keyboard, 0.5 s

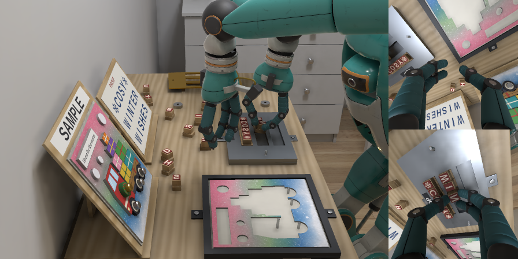R 156 513 952, -18 98 -1, 92 16 -36, 12, tips 0 -15 145, 12 16 147, -12 13 145. L 45 454 781, -1 100 1, -58 0 -81, 21, tips 0 20 146, 12 -18 147, -12 -18 146. Base. Camera 1408, 0 49 87, 100 1 0

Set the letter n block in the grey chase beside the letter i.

R> a2 f4 l9 x2 thumb 0 -4 1 index 0 3 1 middle 0 4 1
